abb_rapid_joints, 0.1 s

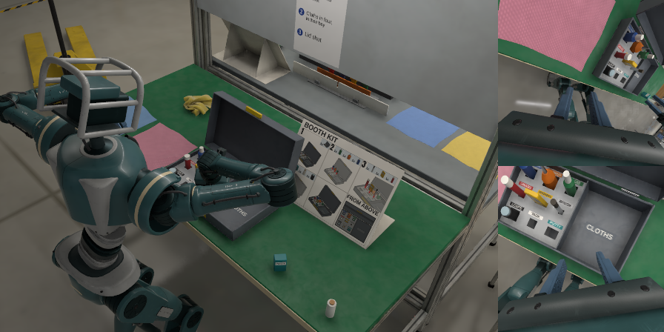R joints 113 53 -120 143 -111 61 64, 339 -140 951, 31 20 -93, 52 -85 -1, 56. L joints 125 95 -123 119 -68 78 -148, 342 337 983, 7 -47 -88, 14 -87 47, 30. Torso joints 391. Base. Camera -535 -973 2094, 60 47 -65, 63 -78 1
T_ROB_R: MoveAbsJ [112.8,53.0,-119.8,143.3,-110.6,60.9,63.5], vmax, fine, tool0;
T_ROB_R: g_MoveTo 55.8;
T_ROB_L: MoveAbsJ [125.4,95.5,-123.1,118.9,-67.9,78.3,-148.2], vmax, fine, tool0;
T_ROB_L: g_MoveTo 30.2;
Set_torso [391.3];
Set_base [0.0,0.0,0.0];

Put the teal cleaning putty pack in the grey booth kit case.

T_ROB_R: MoveAbsJ [114.7,60.2,-122.4,143.6,-108.6,60.2,54.3], vmax, fine, tool0;
T_ROB_L: MoveAbsJ [125.4,95.4,-123.1,118.8,-67.8,78.4,-148.3], vmax, fine, tool0;
Set_base [-0.1,-0.1,0.0];
